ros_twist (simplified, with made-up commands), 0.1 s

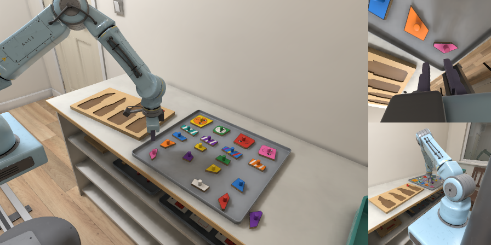R 500 -306 81, 0 0 -100, -64 -77 0, 26. Base. Camera -9 -882 637, 64 53 -55, 66 -75 4

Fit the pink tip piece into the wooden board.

twist: {linear: {x: -0.065, y: -0.048, z: -0.054}, angular: {x: 0.01, y: 0.00, z: 1.63}}
gripper: {position: 0.026}
cmd_vel: {linear: {x: 0.000, y: 0.000}, angular: {z: 0.00}}
